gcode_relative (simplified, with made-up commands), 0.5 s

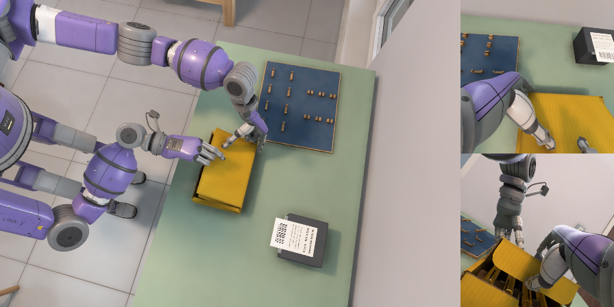R 584 19 113, 66 -5 -75, 75 -7 66, 39, tips 15 9 124, 15 82 125, 6 44 75, -10 40 66. L 662 72 81, -36 -57 -74, -82 -19 54, 72, tips 16 13 123, 16 -106 123, 6 -44 74, -10 -40 66. Base. Camera 698 -223 912, -8 31 -95, 99 17 -3

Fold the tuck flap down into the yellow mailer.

T1 G91 G1 X5.5 Y-0.2 Z3.6 A0.0 B0.0 C0.0 S23.1
T1 M100 (thumb) 0.9 2.5 0.7
T2 G91 G1 X0.0 Y0.0 Z0.0 A0.0 B0.0 C0.0 S72.0
T2 M100 (thumb) -1.3 -0.4 -0.6
